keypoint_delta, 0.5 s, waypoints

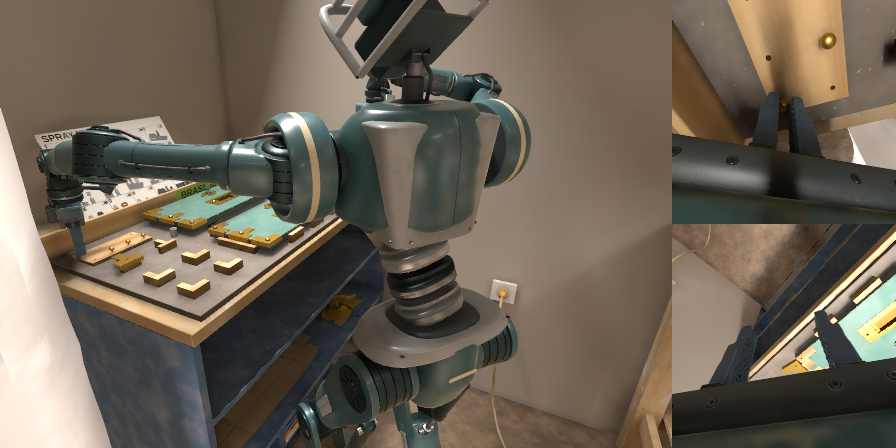R 109 233 1079, 1 100 0, -89 0 -45, 60. L -612 419 854, -1 100 -2, 54 -1 -84, 12. Base. Camera 461, 0 39 92, 100 1 0

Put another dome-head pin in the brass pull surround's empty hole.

R501501500 L502480501494500509506500490 B500500500
